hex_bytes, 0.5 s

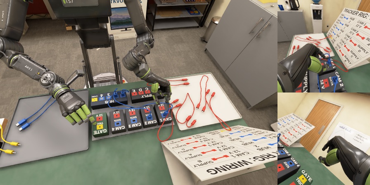R -147 461 181, 56 67 -49, 46 -74 -48, 13, tips 15 27 124, 15 67 125, 6 44 74, -10 40 66, -21 39 60. L 131 498 296, 18 77 -61, -97 4 -24, 13, tips 15 -26 124, 15 -66 125, 6 -43 74, -10 -40 66, -21 -39 60. Base. Camera 625, 4 82 56, 100 -5 0

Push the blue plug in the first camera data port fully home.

801801802800800800DB480080080080080080080080080080080080080080080077073E7BB77F82C80BDC4800800800800800800800800800800800800800800800800800800
